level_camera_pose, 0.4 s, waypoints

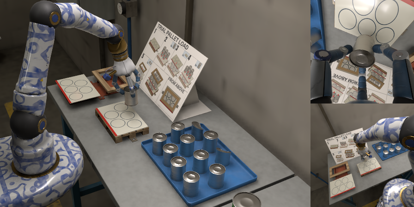R -91 907 1486, 22 97 -1, -30 8 95, 49, tips 0 -32 146, 29 17 146, -28 17 146. Base. Camera 1048, 0 55 84, 100 -1 0
R477727622522597499470508595049t500500500i500500500m500500500 B500500500

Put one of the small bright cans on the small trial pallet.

R466733631522598500470507595034t500518493i476486489m523486490
